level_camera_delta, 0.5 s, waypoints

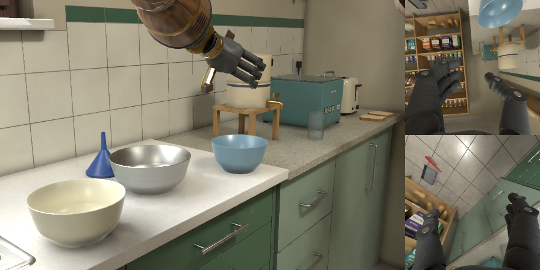R 706 203 1225, 0 100 0, -100 0 -10, 126, tips 0 -75 145, 23 74 147, 0 74 147, -23 74 147. L 103 92 1042, 56 44 70, -72 -16 67, 47, tips 0 33 145, 23 -31 146, 0 -31 146, -23 -31 146. Camera 408, 0 23 97, 100 0 0

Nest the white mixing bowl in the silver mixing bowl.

R500500500 L421522534512449497501t500500500i500500500m500500500r500500500
